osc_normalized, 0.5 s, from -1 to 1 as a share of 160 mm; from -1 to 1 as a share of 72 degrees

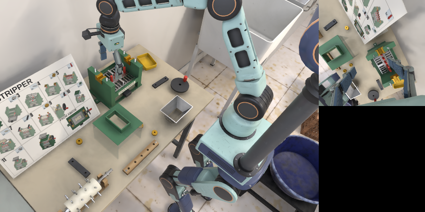R 545 187 1003, 0 1 -100, 97 -25 0, 111. Base. Camera -7 683 1749, 31 -52 -80, -75 -64 13

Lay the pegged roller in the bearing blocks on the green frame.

[-0.405, 0.590, -0.051, -0.002, 0.004, -0.259, -0.99, 0.000, 0.000, 0.000]
